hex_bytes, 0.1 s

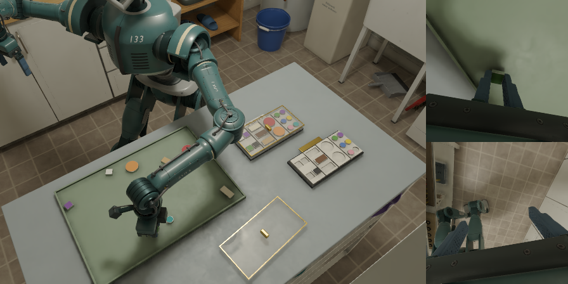R -710 788 943, 0 100 0, -88 0 47, 110. L -169 921 389, 0 100 0, 8 0 100, 21. Base. Camera 958, 0 79 61, 100 0 0

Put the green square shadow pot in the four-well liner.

80080080080080080000078B8397878058027C6E31800800800
